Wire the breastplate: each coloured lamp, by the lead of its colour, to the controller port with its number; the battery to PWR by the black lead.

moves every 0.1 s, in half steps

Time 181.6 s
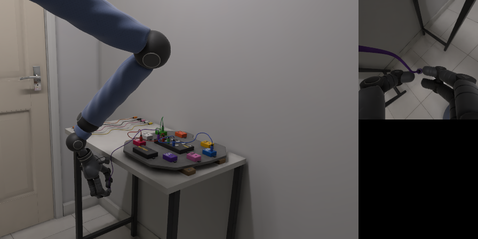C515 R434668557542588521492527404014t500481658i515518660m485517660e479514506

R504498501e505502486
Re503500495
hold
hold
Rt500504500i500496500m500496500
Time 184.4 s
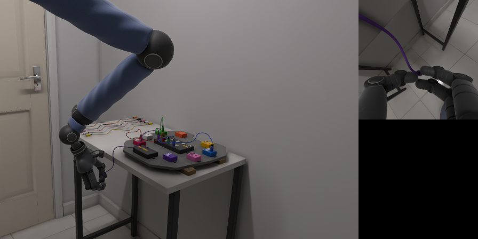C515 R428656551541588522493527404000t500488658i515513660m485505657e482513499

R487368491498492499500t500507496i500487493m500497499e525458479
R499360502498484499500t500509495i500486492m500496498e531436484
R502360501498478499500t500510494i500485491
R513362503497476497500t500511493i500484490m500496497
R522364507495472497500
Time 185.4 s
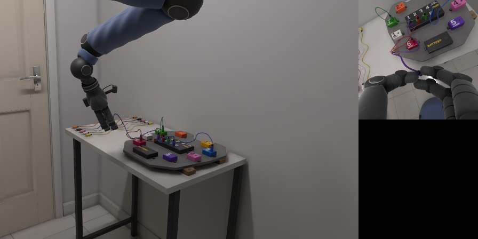C515 R440592552532588534534523409000t500489658i515513661m485501656e499474466

R578442490499476498500e505440331
R583458484501476498500e490452329
R593472478501474498500
R604482473501474496500
R616492468503474495500
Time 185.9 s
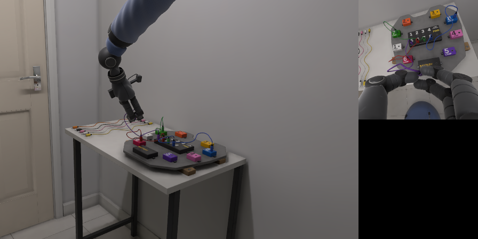C515 R464583548526588540554521418000t500489658i515513661m485501656e497463427

R626498467503472495500
R627514465503474495500
R617540465503476495500
R596564471503482495500
R565580481503490497500t500511494i500481488
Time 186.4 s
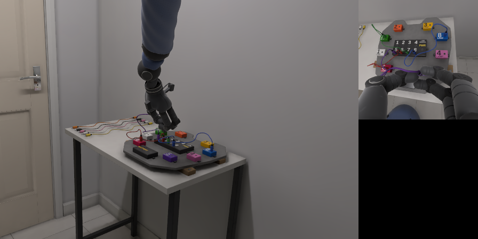C515 R494590540520587546571519432000t500489658i515513661m485501656e490459406

R536578488
R516560492
R505534495
Rt500510495i500482489m500497498
Rt500506497i500485490m500500499
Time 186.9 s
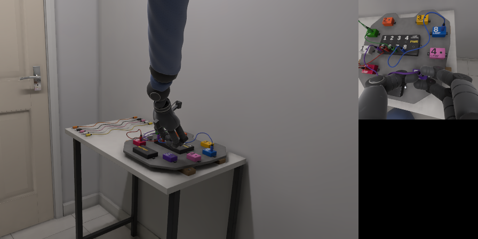C515 R499603538520586547572520434000t500489658i515513661m485501656e492461409

Ri500490496m500502501
hold
hold
R498498501
hold
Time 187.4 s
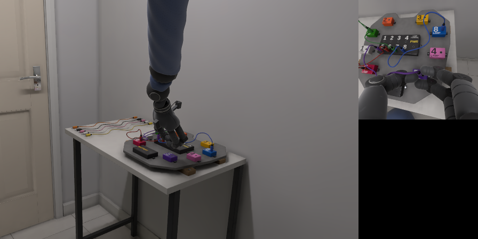C515 R499603538520586547572520434000t500489658i515514661m485503657e492461409

R497506497502500499500
R497516495504498501500
R497524495504498501500
R497526497504500499500
R498524499
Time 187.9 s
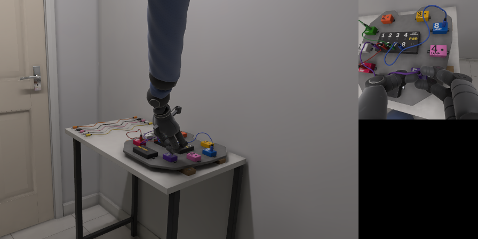C515 R499608537519585549573522435000t500489658i515514661m485503657e492463411

R498520499502500499500
R497514497
R497510497
R498506499
R498508499t500507496i500489495m500499500
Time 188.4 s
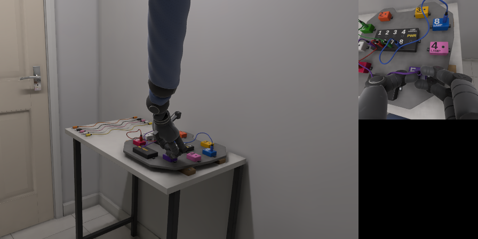C515 R499612537519584550572522435000t500489658i515513661m485503657e493464413

R498510499t500509495i500488494m500498499
R498510501t500510494i500487494m500497498
R498508501t500511493i500486493m500496498
R498506499t500513492i500484492m500495497
Rt500514492i500483492m500495497
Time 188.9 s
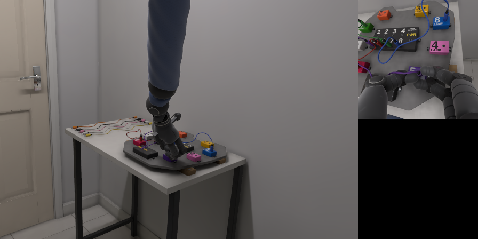C515 R499614538519584550572522435000t500489657i515513661m485501656e493465413

hold
Rt500516490i500482491m500494496
R498506499t500522484i500476486m500489492
R498510499m500488492
R499512498t500522484i500475486
R499512498
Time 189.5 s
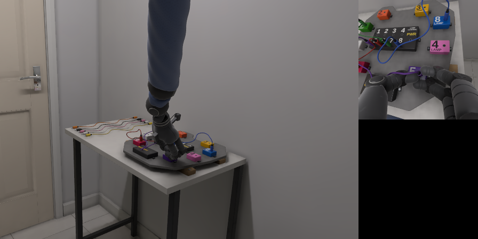C515 R499614538519584550573522435000t500490657i515513660m485499656e493465414

R499514498
R499516498
R499518496
hold
hold
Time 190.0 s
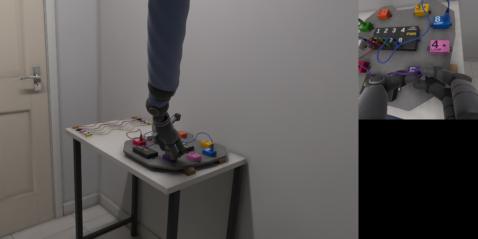C515 R499614538520584550573522435000t500490657i515513660m485499655e493465414

R497518497493500504500e508502521
R499522496487500505500
R499522496483500507500
R497524495485500506500
R496526493489500505500
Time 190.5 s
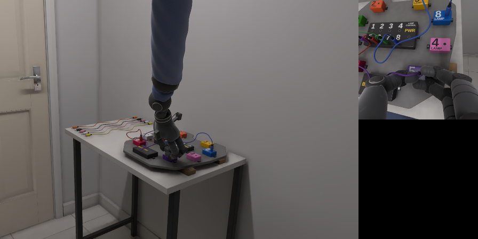C515 R499615538517590541572518433000t500490657i515513660m485499655e495465419

R496526493491500504500
R496526491493500504500
hold
hold
R495528489500500500500
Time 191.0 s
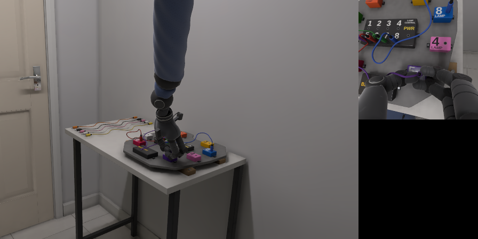C515 R499615538515592538572516432000t500490656i515513659m485499655e495465421

R495532487
R495536487
R495538487
hold
R495538487
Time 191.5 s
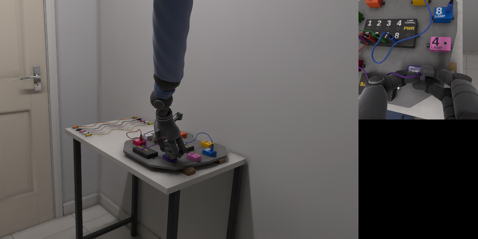C515 R499615538515591538572516432000t500489656i515513659m485498655e495465421

hold
hold
R496522493
R498508499500500500500
R498500501
R498494499
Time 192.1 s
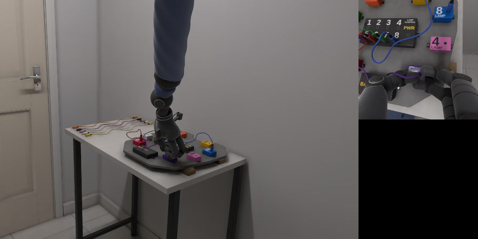C515 R499615537515592537572515432000t500490656i515513660m485498655e495465421

R498492499
R498492499
hold
hold
Rt500523483i500474485m500489492
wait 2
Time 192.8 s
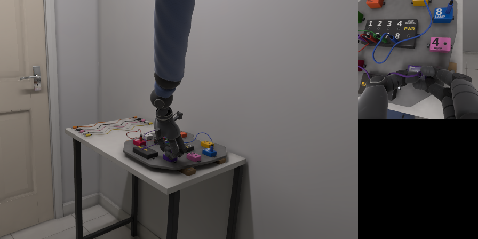C515 R499615538515591537572516432000t500491657i515514661m485499656e495465420

Rt500520485i500476486m500491493
Rt500509493i500487492m500502498
Rt500496499i500499497m500514502
Rt500491501i500504499m500518504
Rt500490501
Rt500491502i500503499m500510503
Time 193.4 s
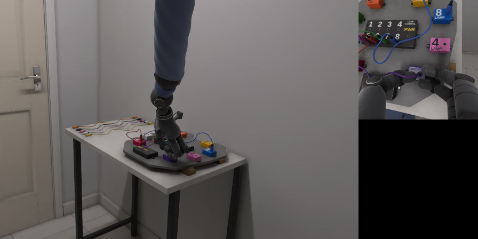C515 R499614538515591537572516432008t500483658i515517660m485512658e495465420

Rt500497501m500507503
Ri500500499m500507503
Rt500502500i500499500
Rm500507504
hold
Rm500507504
Rm500508504
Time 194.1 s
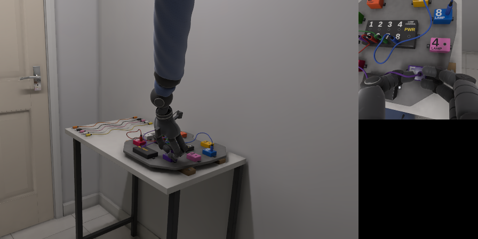C515 R499614538515592537572515432012t500481659i515517660m485516659e495465420

R497490497
R496472491m500508505
R491444473
R482418449m500497499
R472402439499502502500m500495497
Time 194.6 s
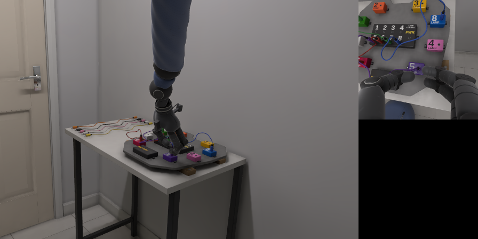C515 R498604532516592537572515432016t500481659i515517660m485523663e492461409

R460396449498504509500m500495497
R441414489495506514500
R422450543492508517500
R407478586488508518500m500499500
R400492601487510520500
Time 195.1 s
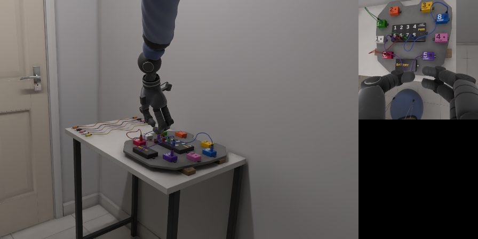C515 R482586534508594533566520428013t500481659i515517660m485518660e492459409

R398496599487512520500e543516642
R399494595487512520500e536512646
R398492593487512520500e529510643
R397494589485512522500e518512648
R400494592485512521500
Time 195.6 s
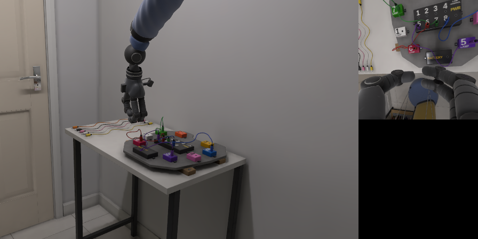C515 R456586558493597521553522418013t500481659i515517660m485518660e500462446

R403496594485512521500
R400498592483514521500
R400496592483514521500
R402496592482512519500e478516638
R402494592484512519500e471512636
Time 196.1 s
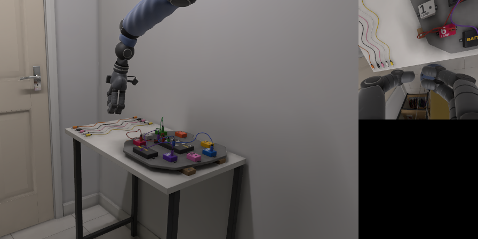C515 R431586582477597508539517410013t500481659i515517660m485518660e498467485

R402500592484512517500
R404510589484512517500
R409530586483512515500
R416554580483512515500
R428580566485510512500
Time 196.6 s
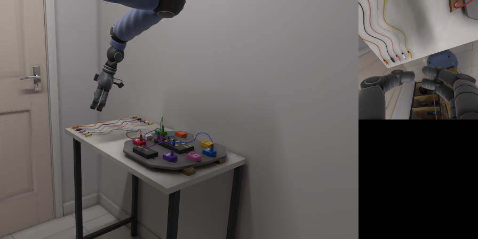C515 R407592605463593496527507404013t500481659i515517660m485518660e486475518

R445600552488510511500e446566576
R462606535490508509500
R475600521493506506500
R485580512497504503500
R489554507
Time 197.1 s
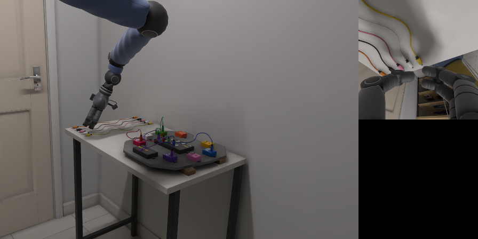C515 R397617615456589489522499402013t500481659i515517660m485518660e474491533

R495528503
R496510501
hold
R498498499
hold
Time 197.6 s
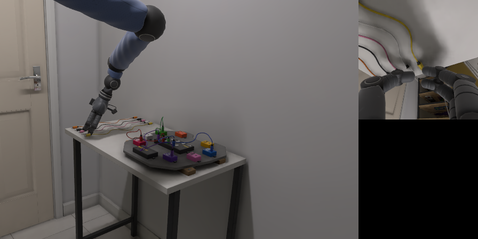C515 R396621616456589490521499402013t500481659i515517660m485518660e473493534

hold
R499506498500502500500
R499514496
R499520496
R498518499
R498514499
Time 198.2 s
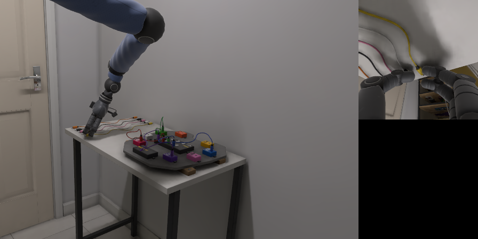C515 R396625615455589490520499402013t500481659i515517660m485518660e472496534

R498510499
hold
Rt500505500i500496501m500495500
hold
Rm500495500
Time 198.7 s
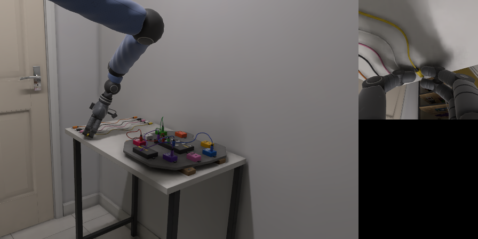C515 R396626615456589490520499402007t500485659i515514658m485514660e471496534

R498502499t500504500i500497502m500495500
Rt500498500i500502502m500495500
Rm500495500
Rt500501499i500500501m500499499
Rt500505497i500497500m500498498
